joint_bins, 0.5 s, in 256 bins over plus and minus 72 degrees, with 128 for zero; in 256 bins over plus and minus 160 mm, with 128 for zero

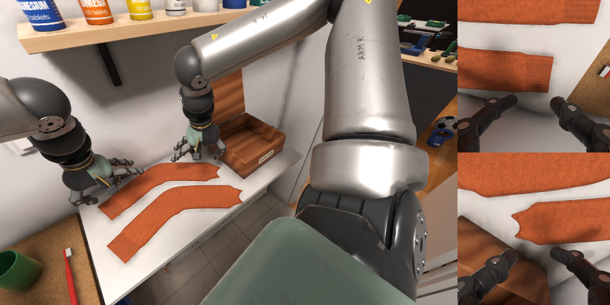R joints -33 135 34 125 -65 15 113, 462 -325 937, 12 -13 -98, 73 68 -1, 36, tips 0 -28 145, 23 103 129, 0 26 147, -23 103 129. L joints 119 2 -113 90 -69 16 96, 559 -36 935, 22 2 -97, -15 99 -1, 35, tips 0 28 145, 23 -102 129, 0 -26 147, -23 -102 129. Torso joints 635. Base. Camera 111 -62 1366, 50 -52 -69, -72 -70 0

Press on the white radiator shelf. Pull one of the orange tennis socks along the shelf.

113 130 124 123 138 115 127 73 128 128 128 128 128 128 128 128 128 128 128 128 116 122 122 113 132 127 121 72 128 128 128 128 128 128 128 128 128 128 128 128 128 128 128 128
